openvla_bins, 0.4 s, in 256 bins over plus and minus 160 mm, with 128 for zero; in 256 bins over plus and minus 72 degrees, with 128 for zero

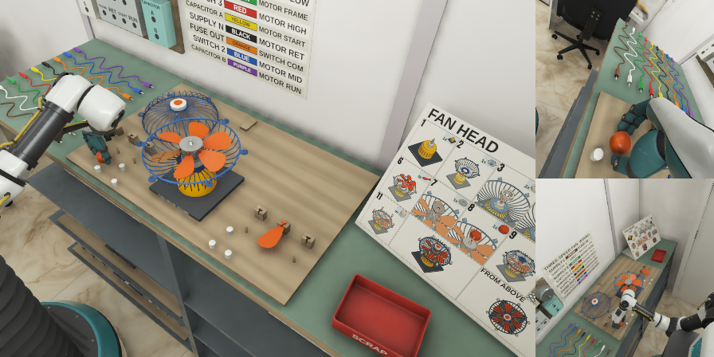R -415 -60 1020, -1 69 72, -63 -57 53, 35, tips 14 22 124, 24 72 125, 6 72 125, -10 42 56, -22 41 51. Base. Camera 731, 1 -69 -72

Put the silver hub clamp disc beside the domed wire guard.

128 128 128 128 128 128 115 128 127 128 128 129 128 128 129 128 128 127 133 128 127 132 128 128 128
